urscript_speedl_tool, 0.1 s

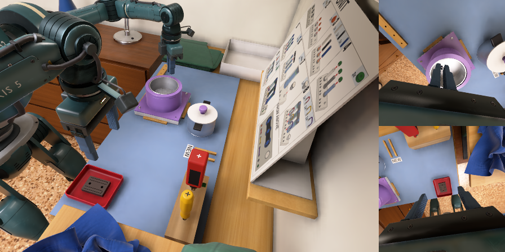R -151 362 307, 1 100 0, -27 0 -96, 76. L -39 491 785, 0 100 1, 42 1 -91, 8. Base. Camera 654, 5 71 70, 100 -7 0

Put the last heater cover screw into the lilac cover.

speedl(in_tool([0.000, 0.000, 0.000, 0.00, 0.00, 0.00]), a=5) # right
rq_move(80) # right
speedl(in_tool([-0.057, 0.223, -0.003, -0.02, -0.02, -0.25]), a=5) # left
rq_move(254) # left
set_base([0.000, 0.000, 0.00])
